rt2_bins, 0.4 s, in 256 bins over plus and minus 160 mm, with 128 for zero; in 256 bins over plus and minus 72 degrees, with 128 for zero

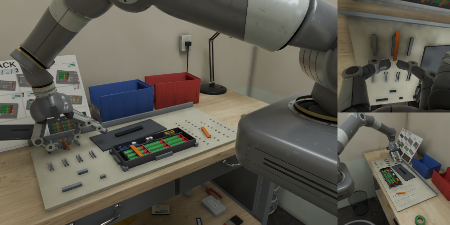R 657 326 35, -1 -14 -99, -8 -99 14, 12, tips 0 -19 157, 30 123 158, 0 16 160, -30 122 159. Base. Camera -79 515 436, 71 -59 -39, -64 -77 1

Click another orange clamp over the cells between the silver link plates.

0 127 122 120 130 128 129 230 128 127 128 128 129 127 128 128 128 128 129 127 128 128 128
